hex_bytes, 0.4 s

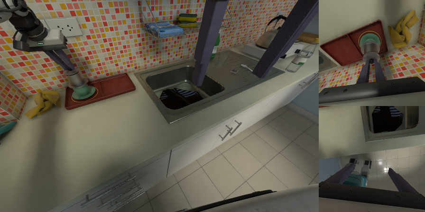R 140 117 202, 0 100 0, 98 0 20, 128. L -430 258 513, -10 91 41, -97 0 -25, 17. Base. Head -12 46. Camera 431, 0 72 70, 100 0 0

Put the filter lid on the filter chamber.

8008008008008008000008217FA846800800800E38800800800800800
